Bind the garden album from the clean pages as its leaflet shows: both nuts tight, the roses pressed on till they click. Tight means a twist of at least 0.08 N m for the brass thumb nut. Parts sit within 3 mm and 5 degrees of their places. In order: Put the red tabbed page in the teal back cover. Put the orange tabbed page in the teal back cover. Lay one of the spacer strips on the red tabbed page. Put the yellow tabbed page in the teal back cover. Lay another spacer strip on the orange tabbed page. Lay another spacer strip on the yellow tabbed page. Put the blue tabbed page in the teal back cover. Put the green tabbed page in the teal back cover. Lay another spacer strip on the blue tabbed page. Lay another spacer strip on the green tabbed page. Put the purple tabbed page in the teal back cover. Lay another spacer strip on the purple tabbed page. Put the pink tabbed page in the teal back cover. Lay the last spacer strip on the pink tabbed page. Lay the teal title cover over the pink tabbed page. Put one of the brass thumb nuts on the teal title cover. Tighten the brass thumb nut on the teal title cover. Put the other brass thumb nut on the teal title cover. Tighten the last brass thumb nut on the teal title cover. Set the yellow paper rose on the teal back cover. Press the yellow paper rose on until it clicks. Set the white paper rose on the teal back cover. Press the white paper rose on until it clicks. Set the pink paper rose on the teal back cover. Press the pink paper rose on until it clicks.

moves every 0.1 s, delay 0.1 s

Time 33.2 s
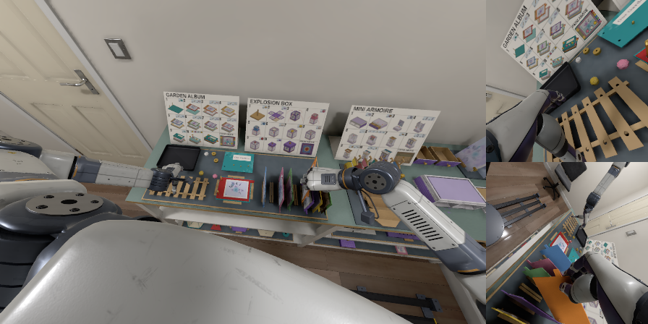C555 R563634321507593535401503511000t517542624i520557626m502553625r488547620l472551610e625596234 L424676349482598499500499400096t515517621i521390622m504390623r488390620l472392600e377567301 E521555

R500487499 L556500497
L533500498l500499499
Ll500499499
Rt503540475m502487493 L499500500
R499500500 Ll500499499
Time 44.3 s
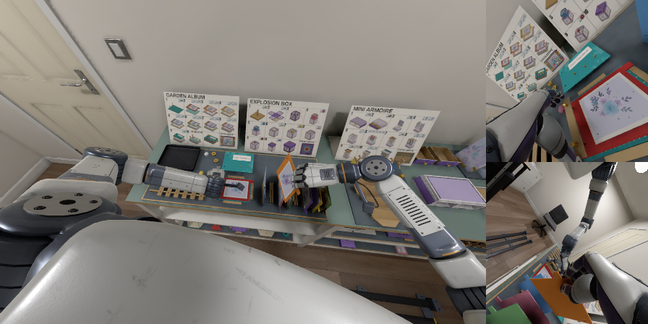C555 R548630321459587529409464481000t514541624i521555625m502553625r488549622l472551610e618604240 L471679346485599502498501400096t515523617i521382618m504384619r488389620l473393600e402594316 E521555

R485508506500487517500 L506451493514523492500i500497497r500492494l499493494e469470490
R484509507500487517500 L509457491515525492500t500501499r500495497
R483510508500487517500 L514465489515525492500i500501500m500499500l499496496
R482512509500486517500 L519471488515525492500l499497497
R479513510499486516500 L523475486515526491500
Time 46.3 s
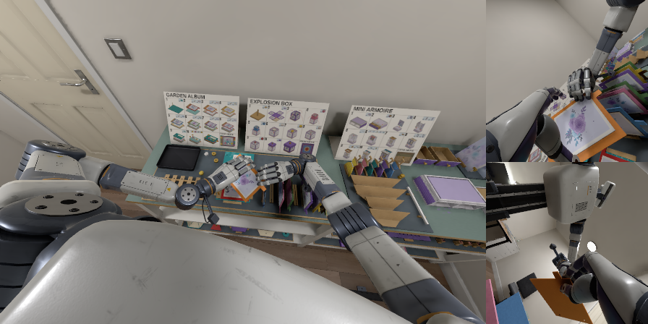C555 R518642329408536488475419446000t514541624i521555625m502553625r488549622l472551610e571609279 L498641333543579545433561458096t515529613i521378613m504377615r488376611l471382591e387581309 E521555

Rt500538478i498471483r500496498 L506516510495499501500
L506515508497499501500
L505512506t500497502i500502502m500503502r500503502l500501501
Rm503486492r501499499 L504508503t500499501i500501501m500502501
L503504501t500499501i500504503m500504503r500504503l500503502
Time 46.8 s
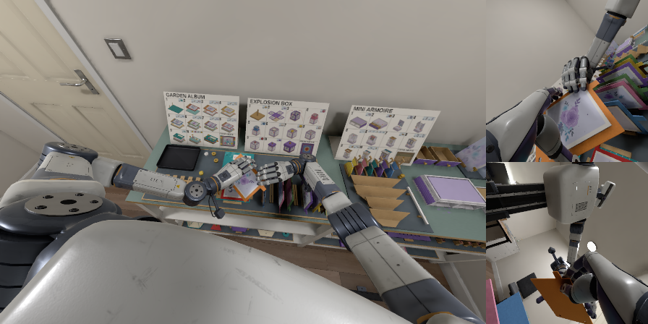C555 R518642329408536488475419446000t514541624i520555625m502553625r487548621l472551610e571609279 L501649337542582540433557453096t515529613i521378614m504378615r488377612l471382592e391585311 E521555

Rm504485491r501498499 Lt500497502r500503502
Lt500498501i500502501m500501500r500505503l500504503
L501500499t500496502i500503501m500500499
R500499500500500501500 L501501498
Lt500495502i500504502m500502501r500503502l499499500
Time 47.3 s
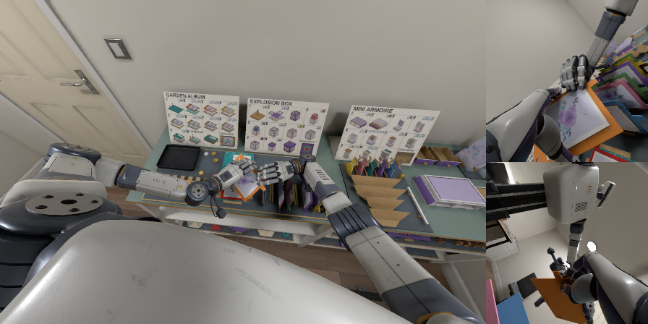C555 R518642329408537488475419446000t514541624i520555625m502552625r487549621l472551610e571609279 L502650338541581541433558453096t515525615i521381616m504381617r488384616l472390598e392586311 E521555

hold
L501500499i500504502r500501500l500500499
Li500504503m500502502r500502501l500501501
L501501499t500499501
Lt500498501i501505503m500502502r499500500l500502501
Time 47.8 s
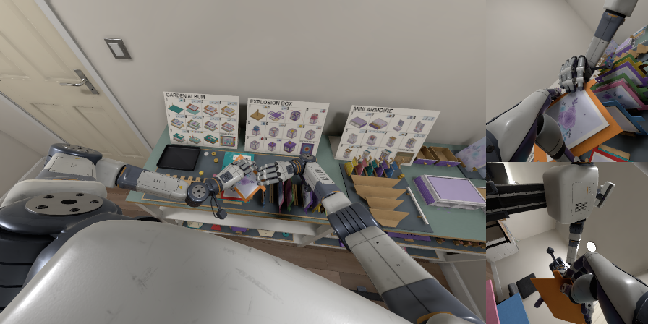C555 R518642329407536488475419447000t514541624i520555625m502552625r487548621l472551610e571609279 L502650337542581541433558453096t515521617i520384617m504383618r488386617l472390598e392586311 E521555

L500501499t500497502i501506503m500503501r500501500l500503502
hold
Rm503486492 Lm500502501r501500500
hold
Rt499530485i499477488m502489494 Lt501497501r499500500
R499500500t499511496i500492497m501496498r500499500
R499499500t500499500i500501500m500501500r500501500l500501500
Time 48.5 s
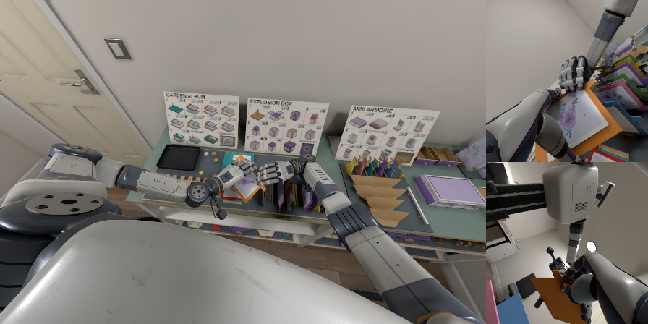C555 R518642329407536488475419447000t515540624i520555625m502552625r488548621l472551610e571609279 L502650337542581541433558453096t514520619i520384618m504387621r488386617l472393600e392586311 E521555

R499499499500500500500t499497500i500503500m500503500r500504500l500504500 Lt501497501i501508504m500502501r500501501l500501501
R500499499t499495500i499504500m499505500r500506500l499505500 Lt500495502i501508504r501500500
Rt499489499i500511499m500511500r500515501l500513500
R502499500i500509500m501509500r500512500 L500500500i500508503r500502501
R512495501t500495500i501503500m502506500r500509500 L496504499
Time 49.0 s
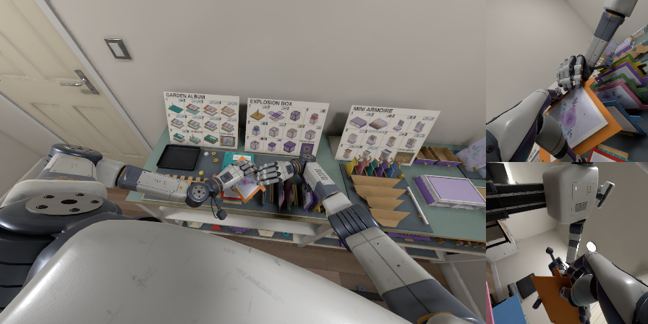C555 R517641329407536488475419446012t515533624i520562625m502559625r488555621l471557610e572609279 L502650337542582540433557453096t515519619i522384619m504389622r488386618l472394601e392587311 E521555

R525491502500501499500l501504500 L491510497499499500500
R536491500500506493500t500501500e539503481 L489514499496495501500e500501499
R542493497500511486500t500501500i500499500 L490517502493491502500
R543497492500515481500 L492518507490487504500
R542500490501517478500 L493521511487482506500i499507503m500502501r500503501
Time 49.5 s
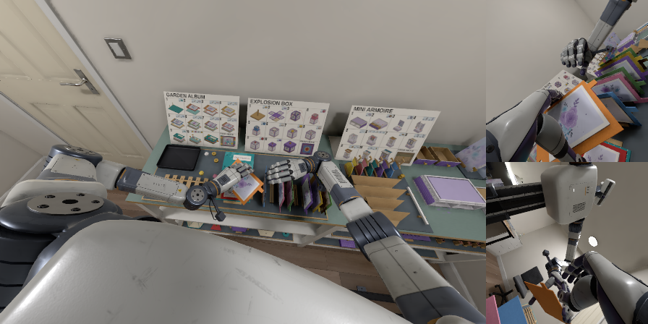C555 R531638329411545495463422449021t515529624i521565625m504564625r488564621l473566610e586610271 L498655336538584539436554446096t516518619i522385619m504388622r487386618l472394601e392587310 E521555

R539503489501519477500 L494521514485479506500
R536504490501519477500 L494521515484478506500
R534505491500519477500 L494520516483478507500e520509512
R533504491500519476500 L495519516483478507500e522508514
R534505491501519476500 L495520516484479506500e522507513
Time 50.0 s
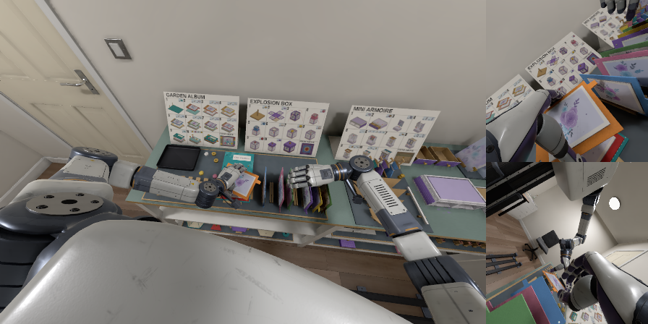C555 R551641325439577521422447467021t515529624i521564625m504565625r488564621l473566610e610609248 L494667343517595524456530415096t516518619i521385619m504389622r487387618l472394601e399592314 E521555

R534505490501519476500 L495520515486481506500
R536506491501519477500 L495517513489484505500i500506502r500504502
R538507491501518477500e524475473 L496514511491488504500
R537507491500516480500 L497510508495493502500
R532506492500513484500 L499505504498497501500t498497501r501505502
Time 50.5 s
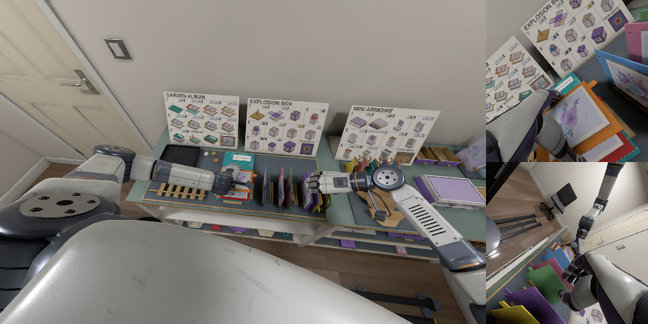C555 R572644321487593535401486498021t515529624i521564625m504565625r487564621l473566610e624598231 L491676349504600504484505401096t516518620i521385619m504389622r487387619l472394601e408596319 E521555

R522504495500508490500
hold
R502500500
hold
hold
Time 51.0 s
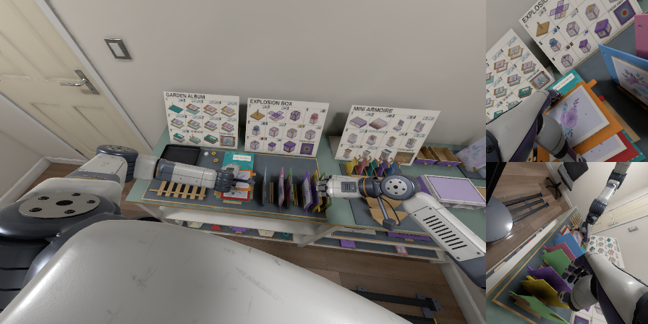C555 R582646319506593535401502511021t515529624i521564625m504565625r487564621l473566610e628593226 L491677350503600503487503401096t516518619i521385619m504389622r487387619l472394601e409596319 E521555

L498501493502500502500
L497502487503500503500
L496502484504500504500
L496502487504499504500
L498504492
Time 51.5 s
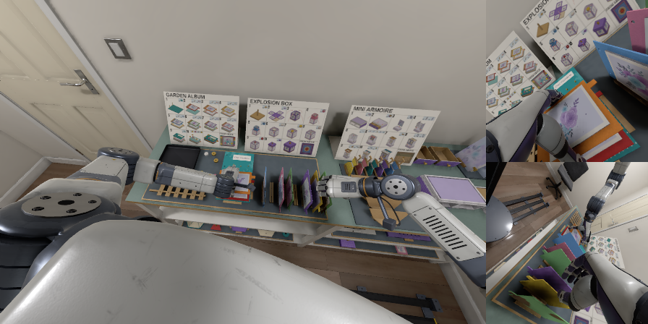C555 R582646319506593535401502511021t515529624i521564625m504565625r487564621l473566610e628593226 L490678346499600506486506401096t516518619i521385619m504389622r487387619l472394601e410598318 E521555

L500504497
L500503500
hold
hold
hold
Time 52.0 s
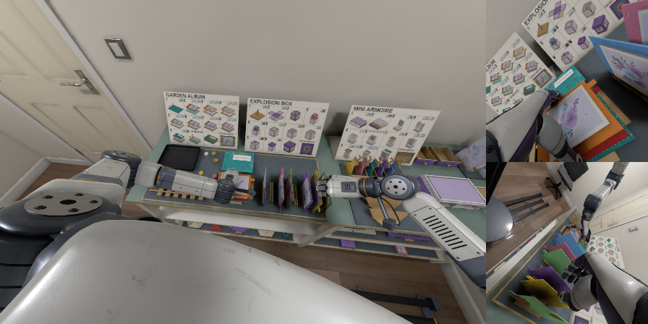C555 R582646319506593535401502511021t515529624i521564625m504565625r487564621l473566610e628593226 L489680344497600508487508401096t516518619i521385619m504389622r487387619l472394601e410600317 E521555

R500505500t500504499i500498499m500499499r500497500l500498500 L500500500500501500500
R500510500t502518494i500491497m500495498 L500501500
R500515499t501508498i500497499m500498499 L500502500
R500517499t502518493i499491497m500495498 L500503500
R500516500t503526486i499485494m501492497 L500505500
R500512500t499490504i500503502m500501502 L500507500
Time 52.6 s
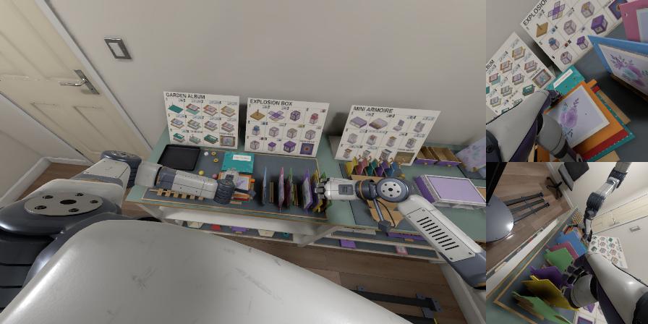C555 R582651319506593535401502511002t516543620i521558623m504561623r488562621l473564610e627595225 L489680344497600508486508401096t516518619i521385619m504389622r487387619l472394601e410600317 E521555

R500507500t499489505m500504503 L500506500i501505503m501503501r500505502
R500503500500500499500t499484506
hold
hold
L500506500i500504502m500502500r500506502e503500502
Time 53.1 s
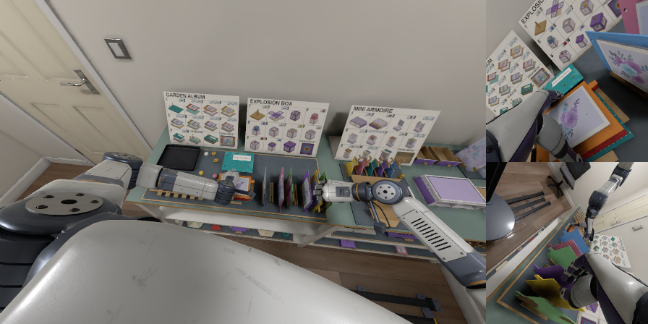C555 R582655319507593535401503511012t515534624i521561625m504561625r488562621l473564609e626596226 L489682344497600508486508401096t516519619i522385619m505389623r487387619l472394601e411601316 E521555

L500512500t498498500i500504501m500501499r500505502
L500512500m500500499
L500507500t498499500r500504501
L500503500t499499500
Lt499499500i500502501r500503501
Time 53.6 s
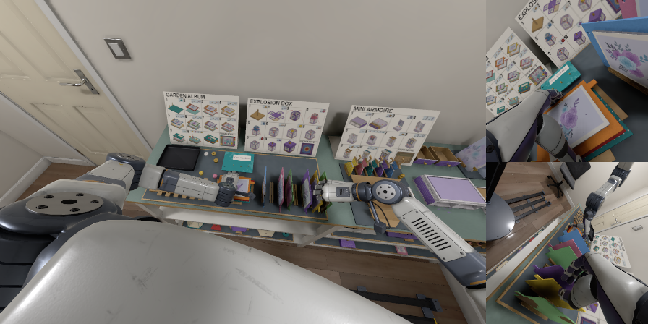C555 R582655319507593535401503511014t515532624i521561625m504561625r488562621l473564609e626596226 L489687344497600508486508401096t515519619i522385619m504389622r487388619l472394601e412602316 E521555

Lt500499500i500501500r500501501
Lt500501500i500499499m500499499r500499500l500499499
Lt504503499i500496498m500496498r500497498l500497498
Lt502505497i500495496m500494496r500496497l500496497
Lt501507495i500494496m500492495r501492493l499487489
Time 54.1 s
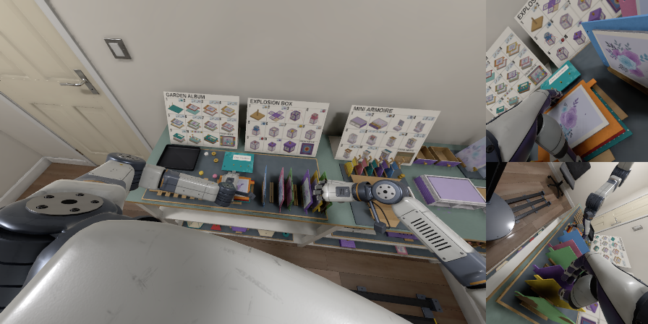C555 R582655319507593535401503511014t515532624i521561625m504561625r488562621l473564609e626596226 L489687344497600508486507401096t516521618i522384618m504387621r487386619l472394601e412602316 E521555

Lt500507495i500497497m500494496r500492494
Lt497503498m500496498
L500497500r500498499l500496497
L500486500l500497497
L498474501i499500500
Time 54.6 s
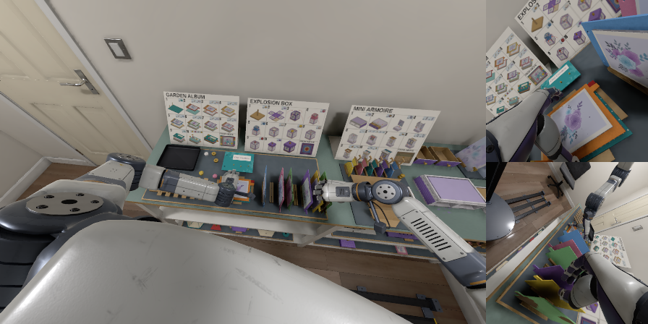C555 R582655319507593535401503511014t515532624i521561625m504561625r488562621l473564609e626596226 L489687344497600508486508401096t515528614i522379614m504379616r487377612l472384593e412602316 E521555

L487464501500499501500
L473462501499498502500e473472502
L456473502498498503500
L444491502498498503500
L437501502498497503500
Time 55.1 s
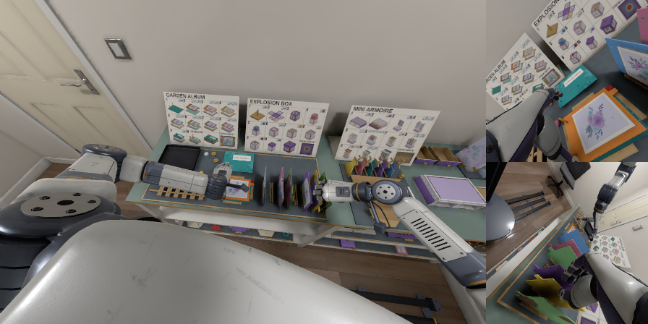C555 R582655319506593535401503511014t515532624i521561625m504561625r488562621l473564609e626596226 L479671345495600507488507401096t515528614i521379614m504379616r487377612l471382591e401592317 E521555

L436502503499497503500
L437505504498497503500e468468482
L438508504498497503500e474470483
L438510505498497503500e478473483
L438510504499497503500
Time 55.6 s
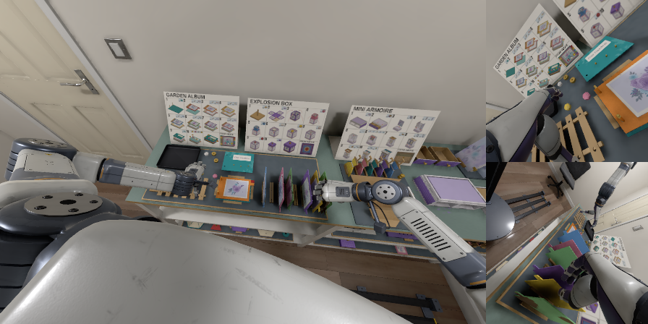C555 R582655319507593535401503511014t515532624i521561625m504561625r488562621l473564609e626596226 L446673346489599504493503400096t515528614i521379614m504379616r487377612l471382591e383576307 E521555

L437511504499497503500
L438511504499497503500
L438511505498497503500
L441510505
L450507504499498502500
